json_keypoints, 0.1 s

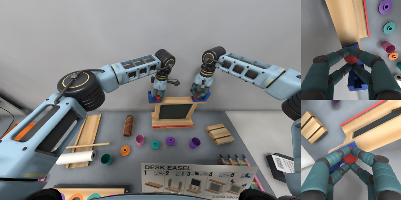R 550 -276 279, -1 -4 -100, 42 91 -4, 0, tips 21 -7 130, 19 9 131, -19 6 131, -19 -9 131. L 541 -48 277, 8 4 -100, -97 22 -7, 0, tips 22 3 129, 19 -9 131, -19 -5 130, -19 8 131. Base. Head 0 48. Camera 131 -1 691, 67 0 -74, 0 -100 0
{"right": {"points": [551.3, -270.9, 398.5, 545.9, -285.2, 279.0, 554.4, -267.1, 278.2], "thumb": [20.6, -7.1, 130.5], "index": [18.6, 8.5, 130.5], "middle": [-18.6, 6.0, 130.8], "ring": [-18.6, -8.8, 131.4]}, "left": {"points": [531.2, -52.8, 396.1, 531.3, -45.6, 275.9, 550.7, -50.0, 277.4], "thumb": [21.8, 2.6, 128.8], "index": [18.6, -9.1, 130.9], "middle": [-18.6, -5.2, 129.9], "ring": [-18.6, 8.0, 130.6]}, "base": [0.0, 0.0, 0.000], "head": [0.001, 0.837]}

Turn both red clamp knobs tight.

{"right": {"points": [550.6, -270.9, 395.6, 544.0, -284.6, 276.1, 557.7, -269.4, 275.4], "thumb": [19.0, 5.4, 124.2], "index": [18.6, -10.6, 120.5], "middle": [-18.6, -12.6, 120.0], "ring": [-18.6, 10.8, 120.8]}, "left": {"points": [532.4, -53.7, 392.3, 534.3, -40.0, 272.7, 548.9, -54.2, 273.0], "thumb": [18.7, -6.1, 124.6], "index": [18.6, 11.0, 120.8], "middle": [-18.6, 10.6, 120.9], "ring": [-18.6, -10.9, 120.6]}, "head": [0.004, 0.837]}
